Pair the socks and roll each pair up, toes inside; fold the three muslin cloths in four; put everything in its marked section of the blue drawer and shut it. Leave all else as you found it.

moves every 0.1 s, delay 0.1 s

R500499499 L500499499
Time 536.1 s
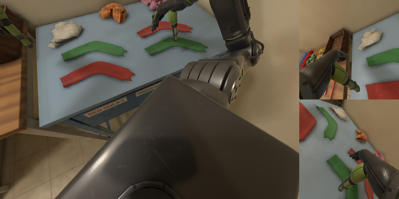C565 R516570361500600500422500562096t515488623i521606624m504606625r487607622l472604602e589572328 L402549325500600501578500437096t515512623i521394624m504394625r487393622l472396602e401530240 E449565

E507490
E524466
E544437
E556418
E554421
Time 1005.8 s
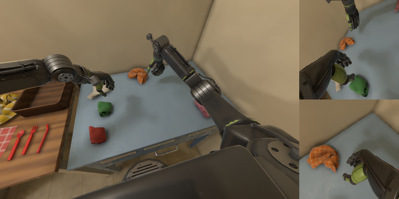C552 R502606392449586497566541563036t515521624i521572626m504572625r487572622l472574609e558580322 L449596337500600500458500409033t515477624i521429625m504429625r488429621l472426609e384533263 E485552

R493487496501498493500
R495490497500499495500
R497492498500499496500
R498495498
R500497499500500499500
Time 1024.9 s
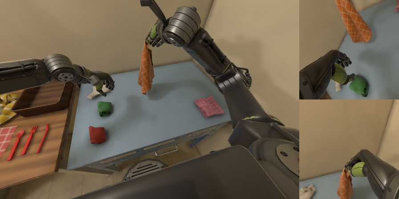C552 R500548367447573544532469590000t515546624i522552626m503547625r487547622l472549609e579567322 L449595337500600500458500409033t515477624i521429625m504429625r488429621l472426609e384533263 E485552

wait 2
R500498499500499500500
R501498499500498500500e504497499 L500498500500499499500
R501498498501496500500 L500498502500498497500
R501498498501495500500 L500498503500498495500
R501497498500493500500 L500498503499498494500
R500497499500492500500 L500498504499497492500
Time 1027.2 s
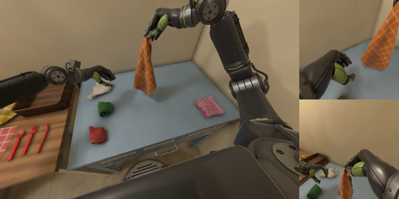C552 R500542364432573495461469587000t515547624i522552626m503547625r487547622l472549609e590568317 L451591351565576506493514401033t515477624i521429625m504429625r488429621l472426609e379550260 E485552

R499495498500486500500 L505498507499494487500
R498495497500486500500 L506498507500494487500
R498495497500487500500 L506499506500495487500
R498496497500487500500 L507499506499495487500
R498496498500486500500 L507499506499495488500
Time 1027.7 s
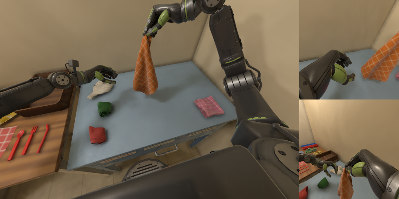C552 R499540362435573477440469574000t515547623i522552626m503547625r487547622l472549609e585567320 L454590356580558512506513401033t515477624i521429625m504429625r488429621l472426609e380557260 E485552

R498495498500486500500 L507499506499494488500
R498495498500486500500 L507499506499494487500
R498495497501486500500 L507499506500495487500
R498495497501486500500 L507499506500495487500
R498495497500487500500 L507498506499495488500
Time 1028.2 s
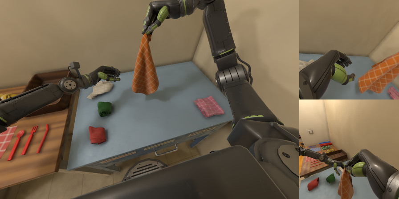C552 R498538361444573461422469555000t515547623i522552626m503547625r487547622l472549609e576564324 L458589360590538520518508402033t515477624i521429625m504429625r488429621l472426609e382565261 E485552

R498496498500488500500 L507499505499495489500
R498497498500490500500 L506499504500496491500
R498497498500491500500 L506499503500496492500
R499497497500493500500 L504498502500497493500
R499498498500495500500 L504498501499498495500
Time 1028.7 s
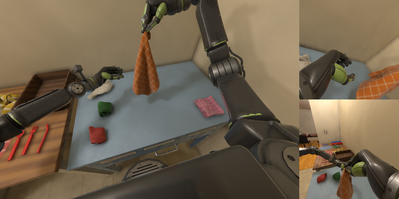C552 R498537360453573450413469538000t515547623i522552626m503547625r487547622l472549609e568559326 L461588364594520528528502404033t515477624i521429625m504429625r488429621l472426609e384572263 E485552

R499498498500496500500 L503499501499498497500
L502498501500499498500
R500499499500499500500
hold
hold
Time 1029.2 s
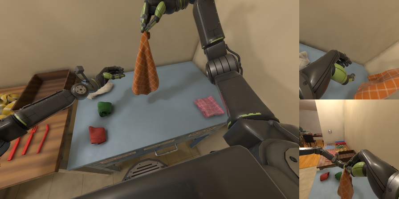C552 R497536360456573447410469532000t515547623i522552626m503547625r487547622l472549609e566557327 L462588365594515530530500405033t515477624i521429625m504429625r488429621l472426609e386574263 E485552

hold
hold
hold
hold
hold
hold
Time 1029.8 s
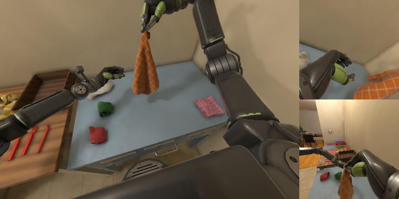C552 R497536360456573447410469532000t515547623i522552626m503547625r487547622l472549609e565557327 L462588365594515530530500405033t515477624i521429625m504429625r488429621l472426609e386574263 E485552

hold
hold
L502498499
hold
hold
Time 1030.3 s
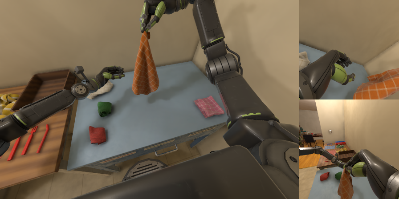C552 R497536360456573447410469532000t515547623i522552626m503547625r487547622l472549609e566557327 L462588365594515530530500405033t515477624i521429625m504429625r488429621l472426609e386574263 E485552

hold
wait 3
R501499498500499500500
L502499499500502500500
R501498497501498500500 L504498500500504500500
R501498497501496499500 L505499500500505499500
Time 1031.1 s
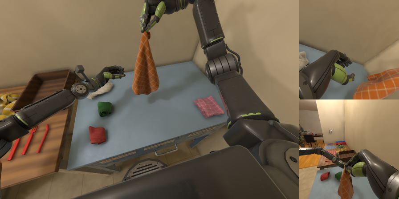C552 R497536360457573447410469531000t515547623i522552626m503547625r487547622l472549609e565557327 L463588365595515528528500404033t515477624i521429625m504429625r488429621l472426609e386575263 E485552

R501499497501495499500 L506498500501506499500
R501499496501495500500 L506499501500507500500
R501499495500494500500 L508498502500509500500
R502499495500494499500 L509497502500511500500
R502499496501493499500 L509498501500511500500
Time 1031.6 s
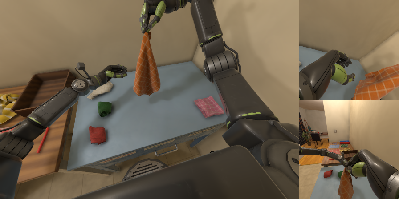C552 R498536358463574444407470522000t515547623i522552626m503547625r487547622l472549609e563555328 L466588366598514514514500401033t515477624i521429625m504429625r488429621l472426609e392586265 E485552

R502498495501493499500 L509498501501511500500
R501498495501493499500 L510498501500511500500
R502499495501493499500 L510498502500511499500
R502499495501493499500 L509497502500510500500
R502499495501493499500 L510498502500510500500
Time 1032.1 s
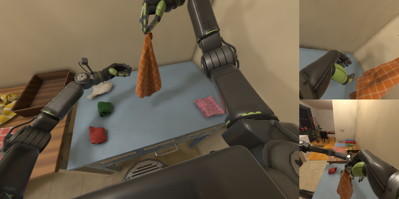C552 R500536356472575440405471509000t515547623i522552626m503547625r487547622l472549609e559551328 L471587367599514493493500400033t515477624i521429625m504429625r488429621l472426609e402589272 E485552

R502498495501493499500 L510497502501511500500
R501499495501493499500 L510498502501511500500
R501500495501493499500e494489499 L509497502500511500500
R501499495501493499500e494487499 L509498501500511500500
R502498495501494499500e497487498 L508498501500509500500
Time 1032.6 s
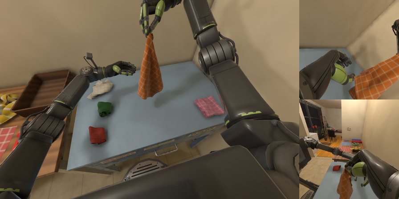C553 R501536354482577438404473495000t515547623i522552626m503547625r487547622l472549609e555545328 L477587368595514471471501404033t515477624i521429625m504429625r488429621l472426609e414584283 E485552

R501499495501494499500e498487498 L508498501500508500500
R501499496500496500500e500488498 L506498500500507500500
R501499496500497500500e500489499 L505497499500506500500
R501500497500498499500e498492498 L503499498
Re496493499 L502496498501502500500
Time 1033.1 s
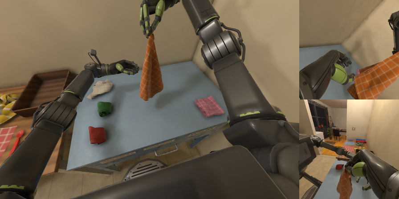C553 R502536353487577438404474488000t515547623i522552626m503547625r487547622l472549609e556540327 L480586368591513460460500408033t515477624i521429625m504429625r488429621l472426609e423579289 E485552

R499499497500499500500 L500499498
hold
hold
hold
hold
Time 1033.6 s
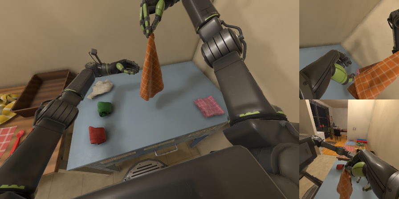C553 R502536353487577438404474487000t515547623i522552626m503547625r487547622l472549609e555539327 L480586368590514459459501409033t515477624i521429625m504429625r488429621l472426609e425577291 E485552

hold
hold
hold
hold
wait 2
R499499496
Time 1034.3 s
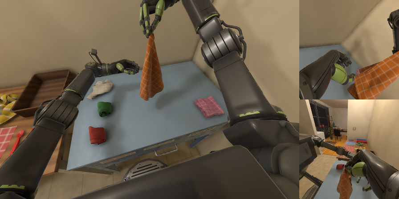C553 R502536353487577438404474487000t515547623i522552626m503547625r487547622l472549609e555539327 L480586368590514459459501409033t515477624i521429625m504429625r488429621l472426609e425577291 E485552

L499499497
R499500496
hold
R500499498
hold
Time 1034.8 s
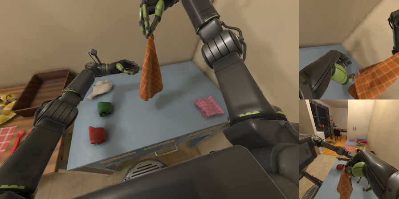C553 R501536353487577438404474487000t515547623i522552626m503547625r487547622l472549609e556540327 L480587368590514459459501409033t515477624i521429625m504429625r488429621l472426609e424577290 E485552

hold
hold
hold
hold
L500498497
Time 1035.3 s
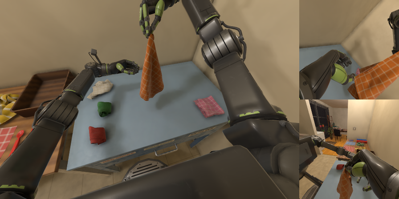C553 R501536353487577438404474487000t515547623i522552626m503547625r487547622l472549609e556540327 L480587368590514459459501409033t515477624i521429625m504429625r488429621l472426609e424577290 E485552

hold
hold
hold
hold
hold
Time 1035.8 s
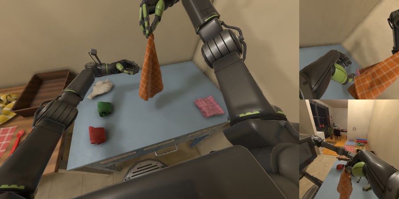C553 R501536353487577438404474487000t515547623i522552626m503547625r487547622l472549609e556540327 L480586368590514459459501409033t515477624i521429625m504429625r488429621l472426609e424578290 E485552

hold
hold
hold
hold
hold
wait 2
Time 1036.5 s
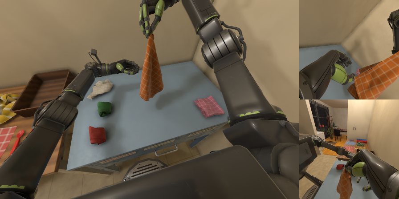C553 R501536353487577438404474487000t515547623i522552626m503547625r487547622l472549609e556540327 L480586368590514459459501409033t515477624i521429625m504429625r488429621l472426609e424578290 E485552

hold
hold
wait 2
L500498496500498500500
L500498495500496500500
L500499495500495500500
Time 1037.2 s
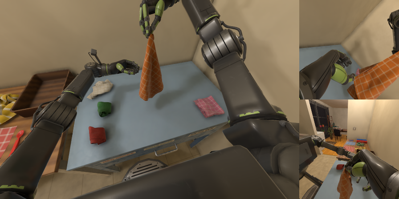C553 R501536353487577438404474487000t515547623i522552626m503547625r487547622l472549609e556540327 L480586368591514461460501408033t515477624i521429625m504429625r488429621l472426609e423579289 E485552

L500498494500494500500
L500498493500492500500
L500498492500491500500
L501497491500490500500e478508483
L501497491500489500500
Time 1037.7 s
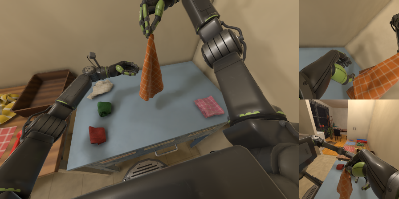C552 R501536353487577438404474487000t515547623i522552626m503547625r487547622l472549609e556540327 L481586365596514474474501404033t515477624i521429625m504429625r488429621l472426609e413586282 E485552

L501497491500488500500
L501497491500489500500
L501497491500489500500
L501498492499490500500
L501497493500492500500
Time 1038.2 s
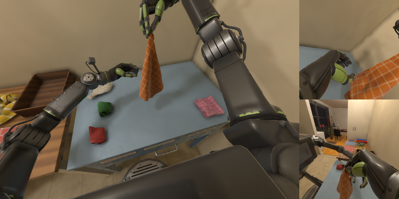C552 R501536353487577438404474487000t515547623i522552626m503547625r487547622l472549609e556540327 L482585362599514496496500400033t515477624i521429625m504429625r488429621l472426609e400587271 E485552

L501497494500493500500
L501498495500495500500
L501498496500497500500
L501498497500498500500
hold
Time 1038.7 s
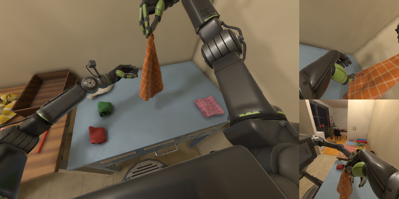C552 R501536353487577438404474487000t515547623i522552626m503547625r487547622l472549609e556540327 L482584360599514505505500400033t515477624i521429625m504429625r488429621l472426609e396584269 E485552

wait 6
L500499499
L501499500
hold
hold
hold
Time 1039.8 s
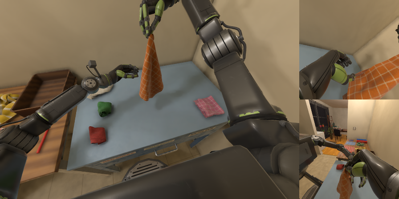C552 R501536353487577438404474487000t515547623i522552626m503547625r487547622l472549609e556540327 L482584361599514505505500400033t515477624i521429625m504429625r488429621l472426609e395584270 E485552

hold
L502499498
L503499499
L505499499
L507499499
L508499499
L509499499
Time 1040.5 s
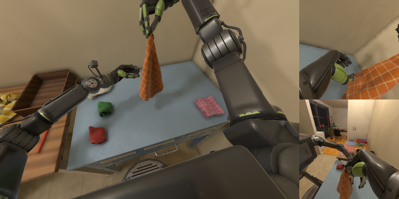C552 R501536353487577438404474487000t515547623i522552626m503547625r487547622l472549609e556540327 L484584361599514505505500400033t515477624i521429625m504429625r488429621l472426609e396583271 E485552

L510499499
L510499500
L510498500
L510499500
L510499500
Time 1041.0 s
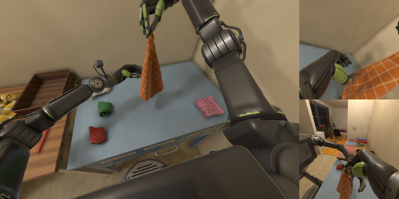C552 R501536353487577438404474487000t515547623i522552626m503547625r487547622l472549609e556540327 L489584361599514505505500400033t515477624i521429625m504429625r488429621l472426609e398582273 E485552

L509499501
L508498501
L507498500
L505499499
L503499499
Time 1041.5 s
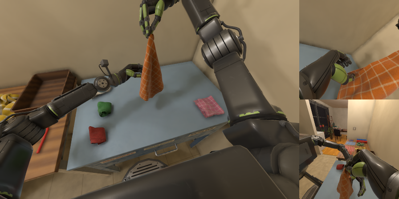C552 R501536353487577438404474487000t515547623i522552626m503547625r487547622l472549609e556540327 L494584362599514505505500400033t515477624i521429625m504429625r488429621l472426609e400580276 E485552

L502498499
hold
hold
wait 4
L501499498t500496500i500505500m500504500r500504500l500505500
L501499497
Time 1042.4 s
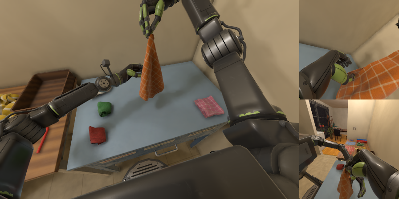C552 R501536353487577438404474487000t515547623i522552626m503547625r487547622l472549609e556540327 L495584362599514505505500400033t515477624i521429625m504429625r488429621l472427609e401579277 E485552

L502499497t500496500i500505500m500504500r500504500l500505500
L501499497t500496500i500505500m500504500r500504500l500505500
L501498496i500505500m500504500r500504500l500505500
L501498497t500496500i500505500m500504500r500504500l500506500
L501498497t500496500i500505500m500504500r500504500l500506500
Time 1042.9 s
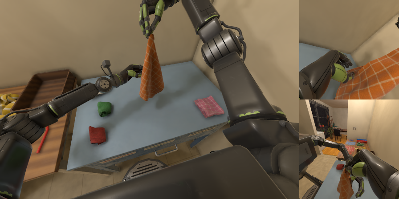C552 R501536353487577438404474487000t515547623i522552626m503547625r487547622l472549609e556540327 L496585361599514505505500400018t515471624i521438626m505437625r488436621l472436609e400578277 E485552

L502499497t500496500i500505500m499504500r500504500l500506500
L501499497t500496500i500506500m499504500r500504500l500506500
L501498496t500496500i500506500m500504500r500505500l501506500
L501498496t500496500i500506500m500504500r500505500l501506500
L502499497t499496500i500506499m500505500r500505500l500506500
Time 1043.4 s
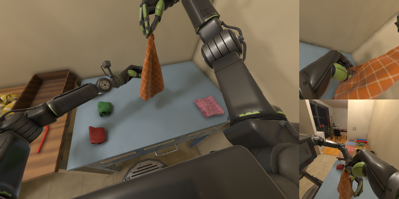C552 R501536353487577438404474487000t515547623i522552626m503547625r487547622l472549609e556540327 L496584360599514505505500400006t516465624i521446626m504442625r488442621l472445610e400577277 E485552

Lt499496500i500506499m500505500r500505500l500505500
Lt500496500i500505499m500505500r500505500
L500498498t500495500m500505500r500505500
Lt500494500m500505500r500505500
Lt500492499m500505500r500504500
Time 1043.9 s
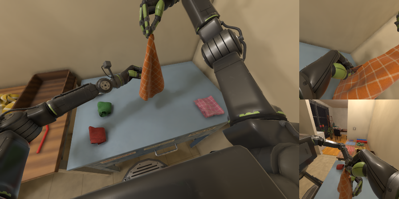C552 R501536353487577438404474487000t515547623i522552626m503547625r487547622l472549609e556540327 L497585360599514505505500400000t515462625i522450626m504450625r488450622l472451610e400576277 E485552

Lt500492499
Lt502481493i498511496m501505497
Lt504465482i497520491m501509494
Lt507454471i496527486m502513492
Lt507456472
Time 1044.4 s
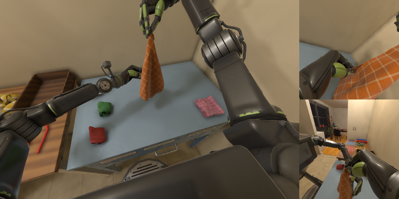C552 R501536353487577438404474487000t515547623i522552626m503547625r487547622l472549609e556540327 L497585360599514505505500400000t514457625i521450626m503453625r488453622l472451610e399576277 E485552

hold
Lt507459474
hold
hold
hold
